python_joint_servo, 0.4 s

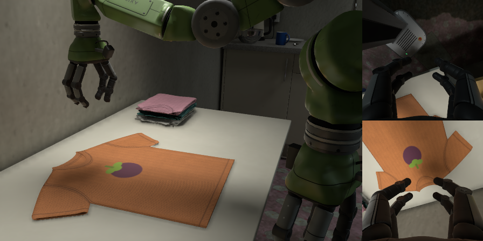R joints 14 17 31 61 126 139 65, 565 -320 197, 0 0 -100, 67 74 0, 46, tips 18 -31 146, 18 31 147, -18 31 147, -18 -31 147. L joints -32 -56 26 126 140 119 35, 180 136 123, 0 0 -100, 73 68 0, 46, tips 18 31 147, 18 -31 146, -18 -31 146, -18 31 146. Torso joints 827. Base. Camera 364 501 426, -2 -94 -33, -100 2 2
right.servo_j([0.246, 0.299, 0.537, 1.058, 2.207, 2.428, 1.130])
right.gripper.move(0.046)
right.move_thumb(0.018, -0.031, 0.146)
right.move_index(0.018, 0.031, 0.147)
right.move_middle(-0.018, 0.031, 0.147)
right.move_ring(-0.018, -0.031, 0.147)
left.servo_j([-0.551, -0.979, 0.461, 2.204, 2.441, 2.075, 0.603])
left.gripper.move(0.046)
left.move_thumb(0.018, 0.031, 0.147)
left.move_index(0.018, -0.031, 0.146)
left.move_middle(-0.018, -0.031, 0.146)
left.move_ring(-0.018, 0.031, 0.146)
torso.move(0.827)
base.move(0.000, 0.000, 0.000)

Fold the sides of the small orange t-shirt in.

right.servo_j([0.244, 0.331, 0.511, 1.044, 2.229, 2.409, 1.166])
left.servo_j([-0.540, -0.988, 0.438, 2.217, 2.457, 2.048, 0.668])
left.move_thumb(0.018, 0.032, 0.146)
left.move_index(0.018, -0.031, 0.147)
left.move_middle(-0.018, -0.031, 0.147)
left.move_ring(-0.018, 0.031, 0.147)
